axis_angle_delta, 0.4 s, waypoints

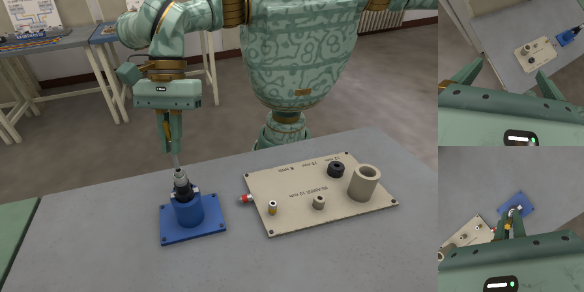R 573 -421 1081, 35 -12 -93, -33 -94 -1, 9. L 437 225 1224, 56 -38 -73, -55 -84 2, 110. Base. Camera 943 -341 1363, -78 2 -62, 9 99 -9

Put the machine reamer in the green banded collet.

right position: 0.1 0.0 -0.6; gripper: 0.0
left position: 0.0 0.0 0.0
base: 0.0 0.0 0.0
